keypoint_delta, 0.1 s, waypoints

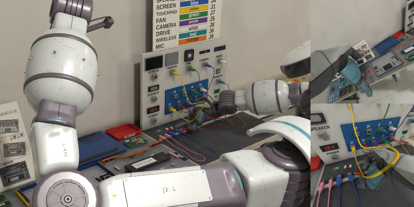R 164 868 1849, -57 82 -5, -10 0 100, 9, tips 24 37 134, 26 79 135, 9 54 93. L -241 405 1096, 0 100 0, 63 0 -78, 119, tips 21 14 152, 30 -130 154, 6 -130 154. Base. Camera 887, 1 38 93, 100 -1 0

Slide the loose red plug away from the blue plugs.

R492503503507503485501502494t500500500i500500500m500500500 L500500500 B500500501
